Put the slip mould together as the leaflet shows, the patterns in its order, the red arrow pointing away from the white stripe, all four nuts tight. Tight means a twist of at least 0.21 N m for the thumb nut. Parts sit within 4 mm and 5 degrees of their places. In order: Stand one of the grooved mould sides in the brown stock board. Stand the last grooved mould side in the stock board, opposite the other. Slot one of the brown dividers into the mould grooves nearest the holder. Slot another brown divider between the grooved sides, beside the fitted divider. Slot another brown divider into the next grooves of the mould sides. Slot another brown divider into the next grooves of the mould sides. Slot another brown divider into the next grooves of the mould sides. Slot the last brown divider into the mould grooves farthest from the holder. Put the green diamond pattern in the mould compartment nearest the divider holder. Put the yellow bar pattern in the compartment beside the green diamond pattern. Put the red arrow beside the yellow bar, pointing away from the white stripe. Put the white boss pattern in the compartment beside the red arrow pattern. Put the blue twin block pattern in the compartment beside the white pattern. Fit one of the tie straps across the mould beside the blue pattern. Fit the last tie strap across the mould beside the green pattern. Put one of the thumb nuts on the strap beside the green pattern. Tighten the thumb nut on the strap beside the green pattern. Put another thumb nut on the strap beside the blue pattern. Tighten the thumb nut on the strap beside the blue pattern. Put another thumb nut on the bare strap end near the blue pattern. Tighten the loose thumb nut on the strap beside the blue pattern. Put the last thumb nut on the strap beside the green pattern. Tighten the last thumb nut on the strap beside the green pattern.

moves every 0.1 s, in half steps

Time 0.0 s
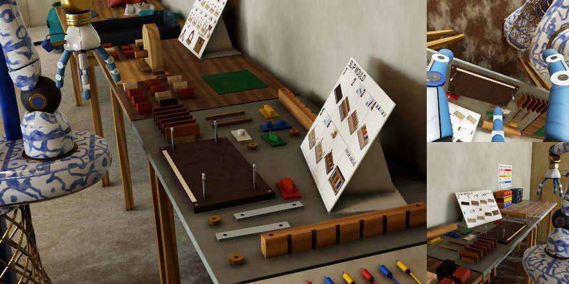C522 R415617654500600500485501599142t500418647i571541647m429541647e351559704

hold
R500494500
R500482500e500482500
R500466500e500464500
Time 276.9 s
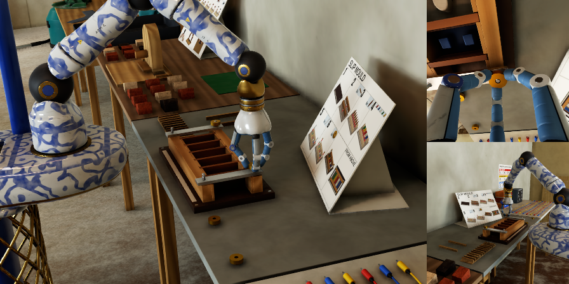C522 R515672642500600500592500462022t500481645i517509645m483508644e453566671

R502496500500614500500
R502496500498614500500
R502496500498614500500
R502496498498614500500
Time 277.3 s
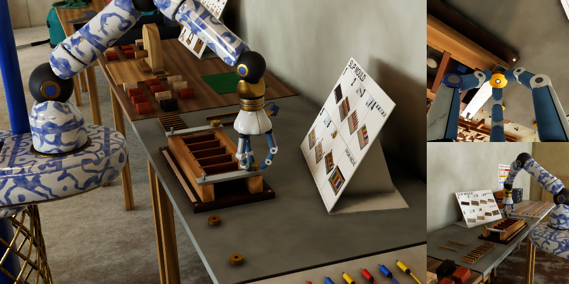C522 R515672642499600500524501403022t500481645i517509645m483508645e454568677

R502496498498614500500e510518536
R502496498498614500500
R502496498498616500500
R501496496498616500500
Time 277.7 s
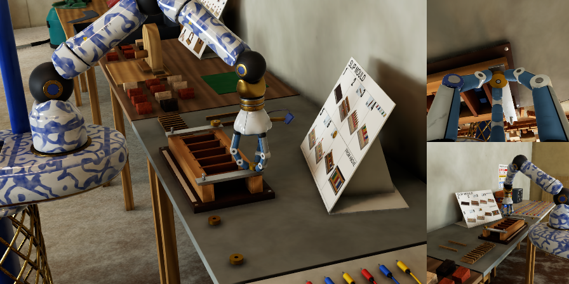C522 R515673642499600500444500417022t500481645i517510645m483508645e456572684

R501496496498614500500i474484481m527490484
R501496496498614500500
R501496496498614498500
R501496496498606498500e506524527
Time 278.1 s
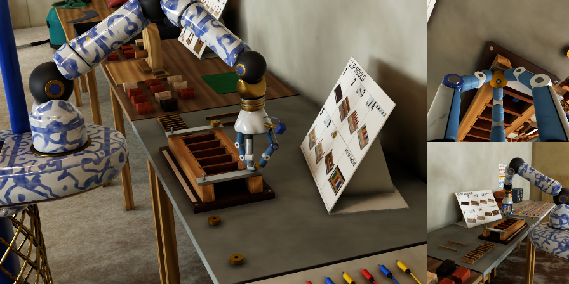C522 R515673642500600500401500486022t500482644i517510645m484509645e458577690

R501496496500568500500
R499496496500528500500
R499496496i472484481m525489485
hold
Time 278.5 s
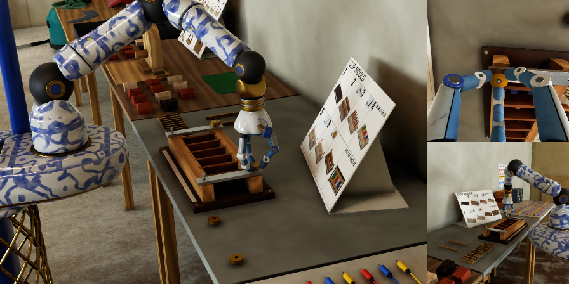C522 R515673642500600500402500517022t500482644i518509645m484510645e458579692

Rt500514493i478488487m519492490
R499496496500498500500t500505498i492495497m507497497
R499496496500494500500t500499500i501500500m499500500
R499496496500488500500t500499500i501500500m499500500
R498498498500476502500t500498499i501500499m499501499
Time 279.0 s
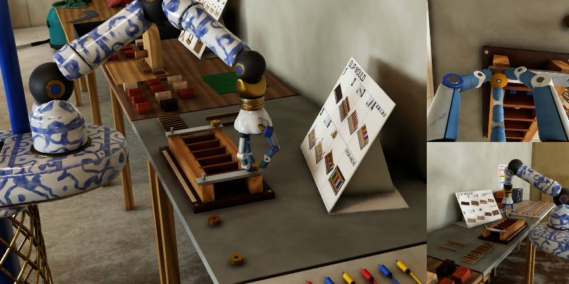C522 R515672642500600500401500515026t500480645i519511646m482511646e458579692

R498500500500442502500i502501499m500501499
R498500500500406500500t500494500i504503500m497503500
R500500500500388500500t500494502i505503501m495504501
R500500500500386500500t500494502i504503501m494503501
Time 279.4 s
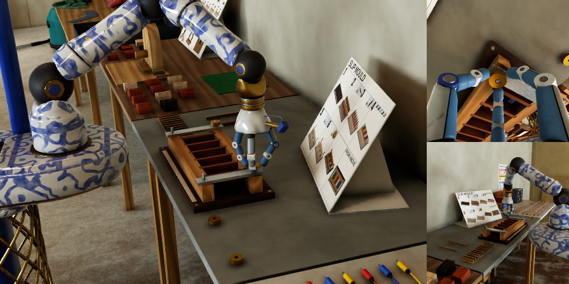C522 R515672642500600500410500456035t500475645i523513646m478513646e457575688

R500500502502386500500e494482477
R500498500502386500500t500498501
R500500500500386500500t500498500
R500500500500386500500t500499500
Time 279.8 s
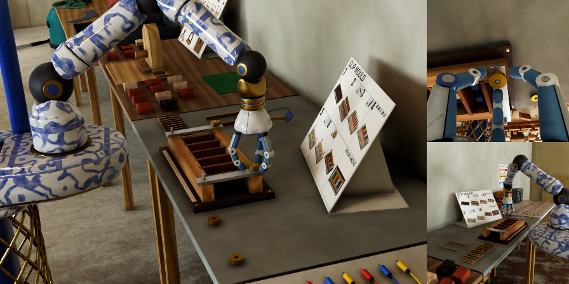C522 R515672642500600500462500407042t500472646i525514646m475515646e456571682

R498500500502386500500
R500498500502386500500
R500500498502386500500
R500500500502386500500
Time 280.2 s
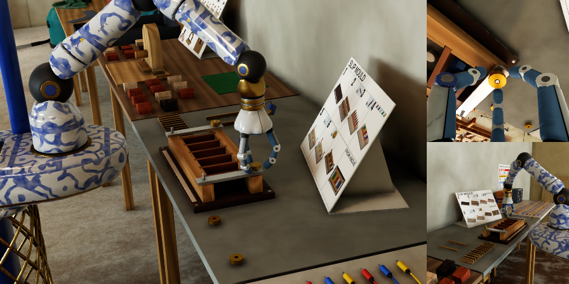C522 R515672642500600500553500415042t500471646i525514646m474515646e454567675

R500500500500386500500
R500498500500386500500
R500500500502386500500e494494473
R500500500502386500500
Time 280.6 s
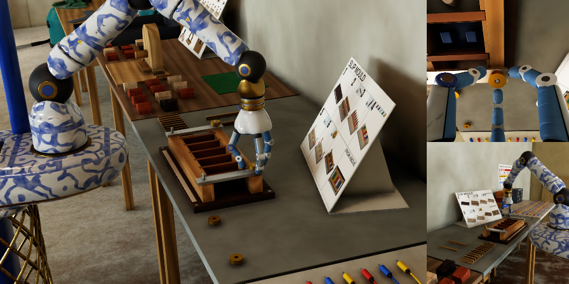C522 R515672642500600500598500482042t500471646i525514646m474515646e452565669

R500500500500386500500
R500498500500386500500
R498500500502386500500
R500500500502386500500
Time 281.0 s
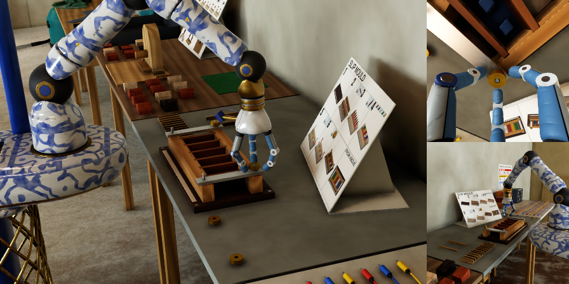C522 R515672642500600500579500561042t500471646i525514646m474515646e451564662

R500500500500386500500
R500498500500386500500
R500500500502386500500
R500500500502386500500
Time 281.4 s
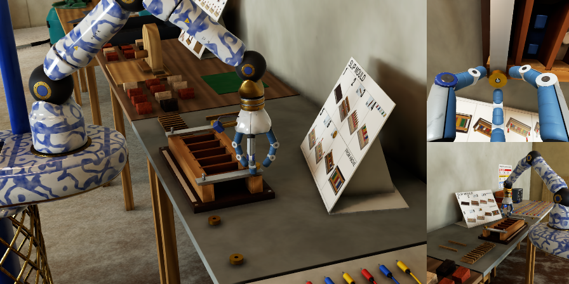C522 R515672642500600500508500600042t500471646i525514646m474515646e449564655

R500500500500386500500
R500498500500386500500e494502477
R498500500502386500500
R500500502502394500500
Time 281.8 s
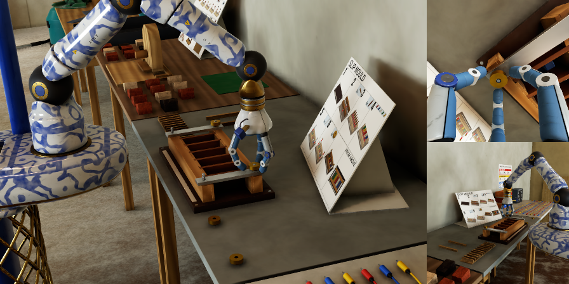C522 R515672642500600500431500573042t500471646i525514646m474515646e448565649

R500500500500432500500
hold
hold
hold
Rt500502500i498499500m502499500
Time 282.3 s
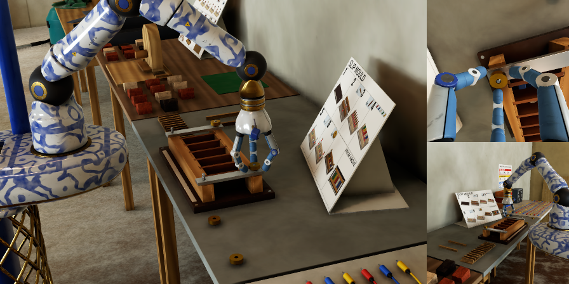C522 R515672642500600500413500549042t500471646i525514646m474515646e447565647

R500500500500502500500t500508500i494496500m507496500
R500500500500504500500t500506500i496498500m505497500
R500500500500506500500t500506498i492495497m508495497
R500500500500510500500t500501500i499500500m501499500
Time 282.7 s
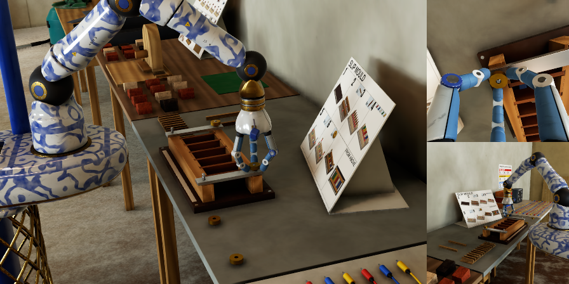C522 R515672642500600500414500551029t500478646i520511646m480511646e447565647

R500498500500520500500t500503501i501501501m503498501
R500498500500556500500m498501501
R500500500500592500500t500501499i497498499m502499499
R500500500498610500500t500508495i487492493m512493493
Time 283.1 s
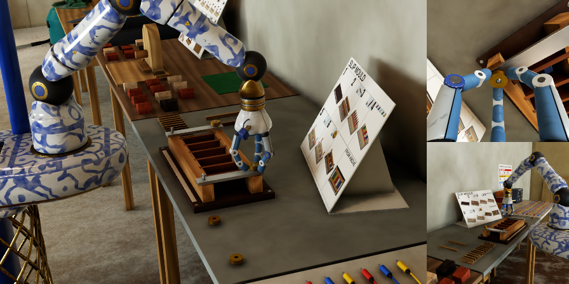C522 R515672642500600500440499580028t500479647i520512646m481511646e448565650

R498500500498614500500t500517491i477487487m522487487
R500498502498614500500t500521489i473486483m525485484
R500496502500614500500t500521489i473486483m525486484
R500498500500614500500
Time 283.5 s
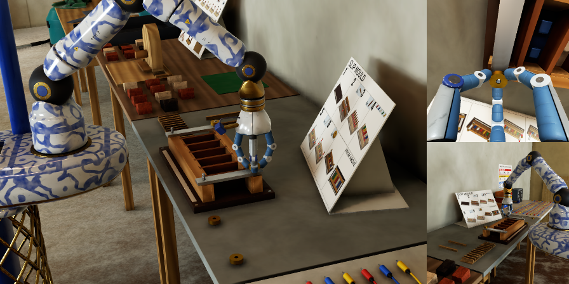C522 R515673642500600500519500598022t500481645i518509645m484508644e449564656

R500496500500614500500t500521488
R500496502498616500500e508500540
R500496502498614500500
R502496502498614500500
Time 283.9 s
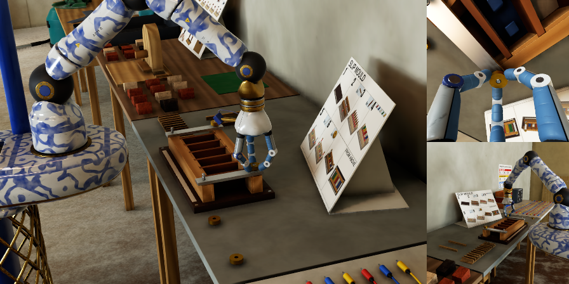C522 R515673642500600500585500552022t500481645i517510645m484507644e451564663

R502496502500614500500
R502496502500616500500
R502496502498614500500
R502496502498614500500
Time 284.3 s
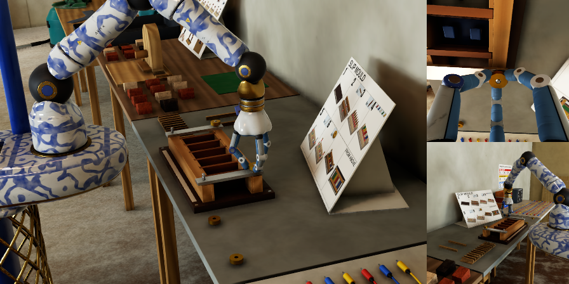C522 R515673642499600500596501472022t500481645i517510645m483507645e452566669

R502496500498614500500i475484483m527490483
R504496501500614500500
R504496501498614498500e508514538
R504496501498616498500
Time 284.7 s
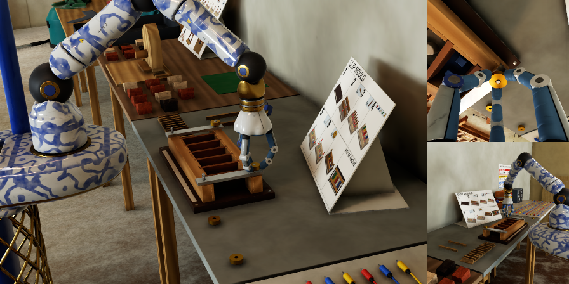C522 R515673642499600500544501410022t500481645i517510645m483507645e454568676

R504496501498616500500
R504496501500614500500
R504496499498614500500
R502496498498614500500
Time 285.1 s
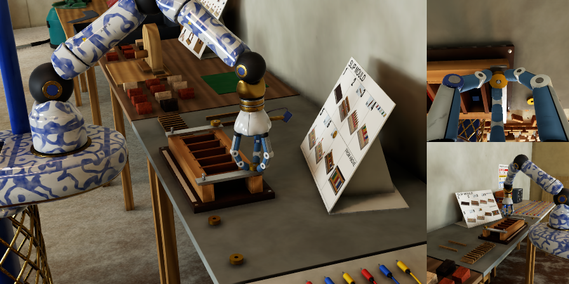C522 R515673642499600500462500407022t500481645i517510645m483508645e456572683

R502496498498614500500t500520489i476483483m528489482
R502496498498614500500
R502496498498614500500e509524532
R502496498498614498500
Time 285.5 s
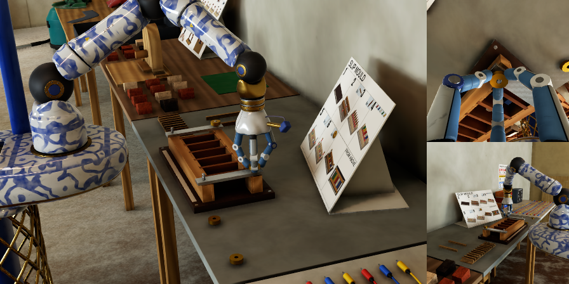C522 R515673642499600500406499466022t500482645i518509645m484510645e458576689

R500496498500608498500
R500496498500568500500t500519490i472487482m524484482
R500496498500526502500t500517491i470491482m522480483
Ri470493483m520479483
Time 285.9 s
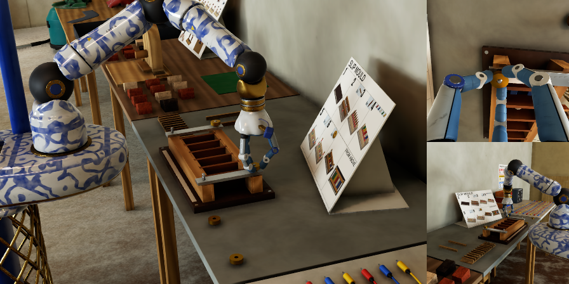C522 R515673642500600500401500516022t500483644i520504645m488515645e459579692

hold
Ri470494483m520478483
hold
R500494500
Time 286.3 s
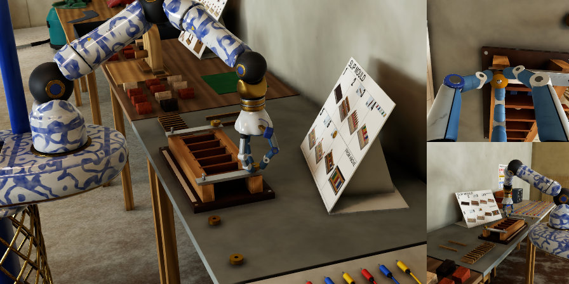C522 R515673642499600500401499516022t500483644i518507645m485512645e459579692

R500494500t500514493i474495486m519481485
R500494500t500516492i472493484m522480483
Rm524480482
R500494502
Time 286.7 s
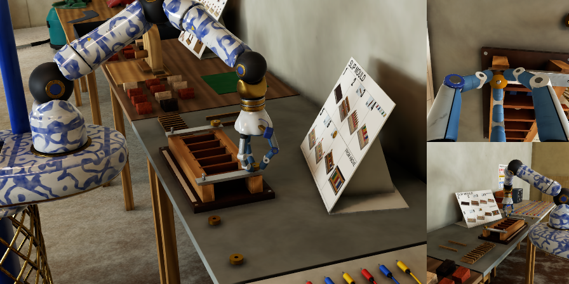C522 R515673642499600500401499516022t500483645i516509645m482510645e459579692

Rm524482483
Rt500509496i486496493m513490493
Rt500501500i499500500m501500500
R500494502500494500500t500499500i501500500m499500500
R500496502500486500500t500499500i501501500m499500500
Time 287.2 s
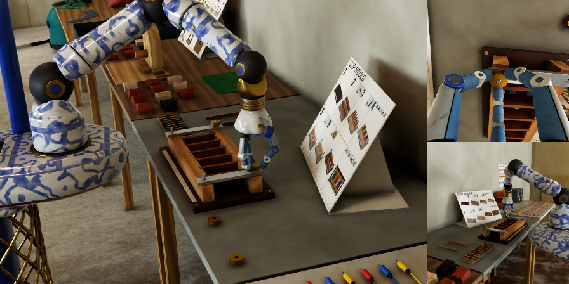C522 R515672642500600500401500513026t500481646i519510646m481511646e459579692

R500498502500460500500t500498499i501501499m499500499
R500500500500422500500t500498499i501501499m498501499
R498500500500396500500t500493500i505503500m495503500e493482481
R498500498500386500500t500492502i506504501m495503501
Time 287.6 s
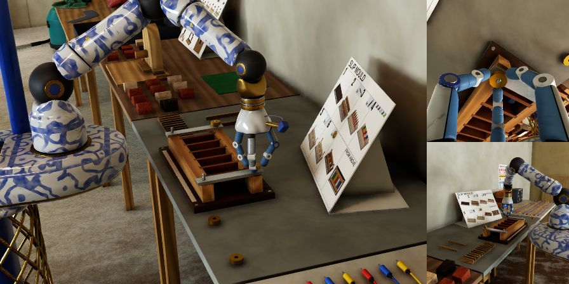C522 R515672642500600500410500456034t500476645i522512646m477513646e458576689

R500500500502384500500i505503501
R500500500502386500500t500497501
R500498500500386500500
R500498500500386500500t500499500
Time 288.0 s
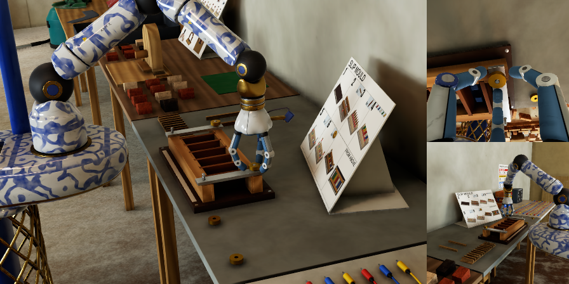C522 R515672642500600500472500404042t500471647i525515646m475514647e456571683

R498500500502386500500e494486473
R500500498502386500500
R500500500500386500500
R500498500500386500500
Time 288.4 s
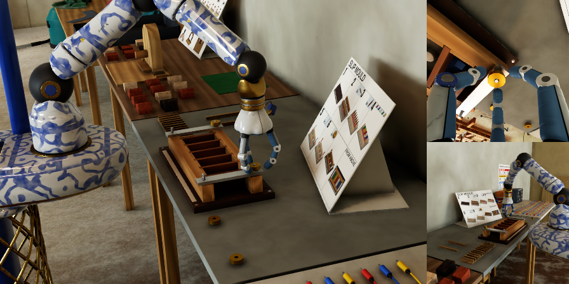C522 R515672642500600500553500415042t500471647i525515646m475514647e454568677

R498498500502386500500
R500500500502386500500
R500500500500386500500
R500500500500386500500
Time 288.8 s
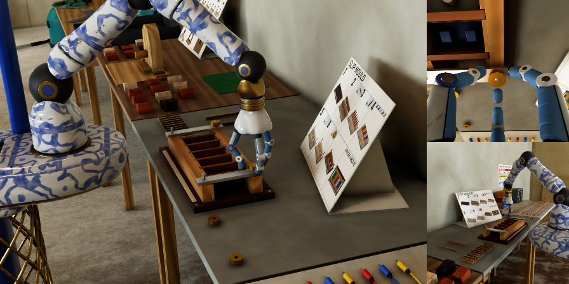C522 R515672642500600500598500482042t500471647i525515646m475514647e452565670

R500500500502386500500
R500500500502386500500
R500500500500386500500
R498500500500386500500e494496477
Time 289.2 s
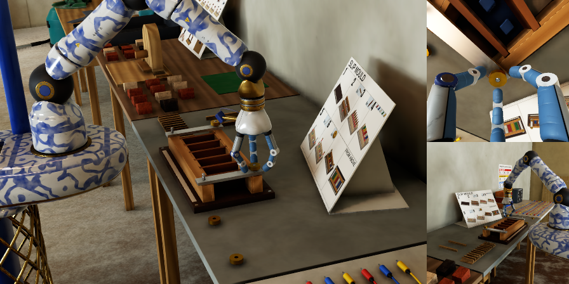C522 R515672642500600500579500561042t500471647i525515646m475514647e451564662

R498498500500386500500
R500498500502386500500
R500500500502386500500
R500500500500386500500
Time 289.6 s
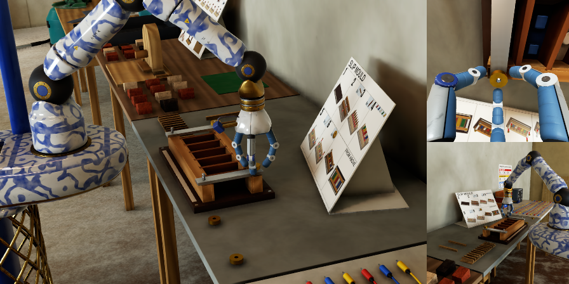C522 R515672642500600501508499600042t500471647i525515646m475514647e449564656

R500500500500386500500
R500500500500386500500
R500500500502388500500
R500500502502386500500
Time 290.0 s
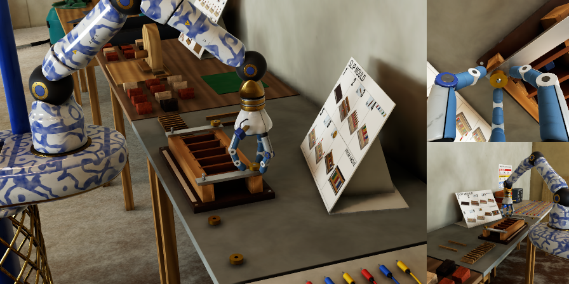C522 R515672642500600500432499573042t500471647i525515646m475514647e448564650

R500500500500412500500
R500500500500456500500
hold
hold
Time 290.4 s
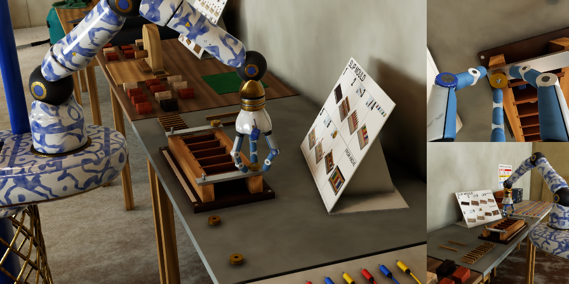C522 R515672642499600500413500549042t500471647i525515646m475514647e447565646

hold
R500500500500500500500
Rt500503500i498499500m503499500
Rt500508500i493496500m507496500
R500498500500502500500t500504500i498498500m502499500
R500498500500504500500t500507497i491495496m509495496
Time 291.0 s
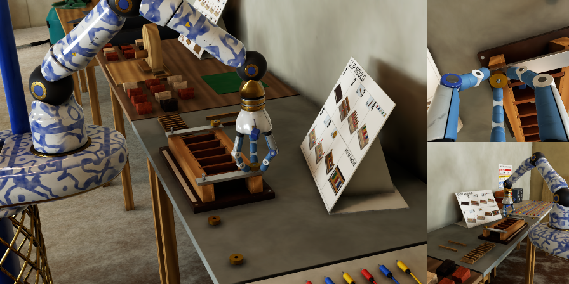C522 R515672642499600500413499550032t500476646i521512646m479512647e447565646

R500500500500506500500t500502500i499499500m502499500
R500500500500510500500t500503501i498499501m503498501
R500500500500520500500i503502501m498501501
R500500500500558500500t500502499i497498499m504498498
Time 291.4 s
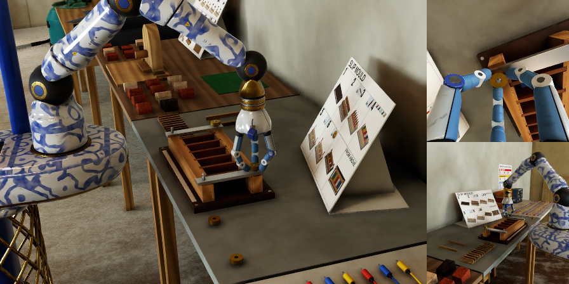C522 R515672642499600500421499561028t500480647i520512646m481511647e447565647

R498500498498596500500t500509495i487492493m514492492
R498498500498612500500t500513493i482490491m518490490e506494537
R500498500498616500500t500516492i478489488m520487488
R500498500500618500500t500520489i475488484m524485484
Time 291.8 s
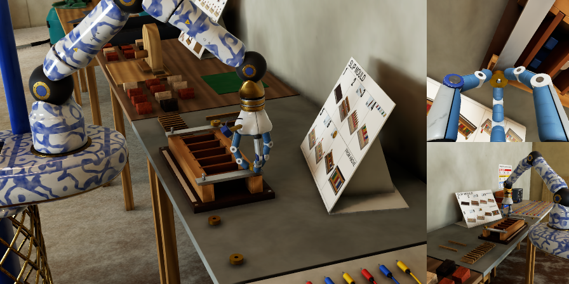C522 R515672642500600500490500599023t500481645i518509645m484510645e449564654

R500498500500618500500t500521488i473487483m525485483
R500498500498618500500
R500496500498618500500
R502496502498618500500t500520489
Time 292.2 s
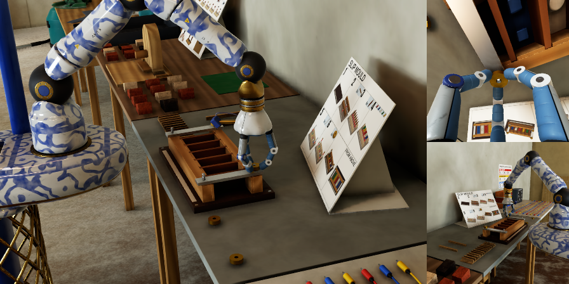C522 R515673642500600500569500572022t500481645i518509645m484509645e450564660

R502498500500618500500
R502496500500618500500
R502496500498618500500e510506540
R502496500498618500500
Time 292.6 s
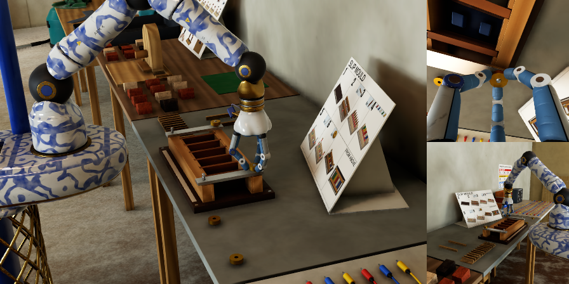C522 R515673642499600500600501495022t500481645i518509645m484508645e452565667

R504496501498616500500
R504496501498618500500
R504496499498610500500
R504496499500570498500
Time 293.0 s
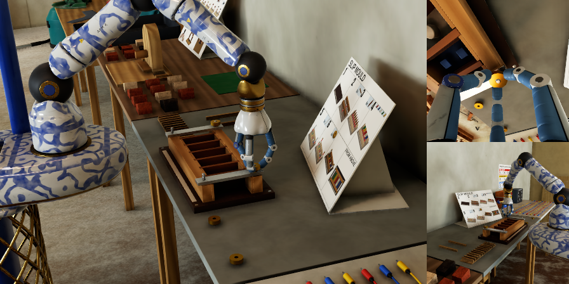C522 R515673642499600500566501425022t500480645i517508645m483508645e454567674

R502496498500526498500
hold
hold
hold
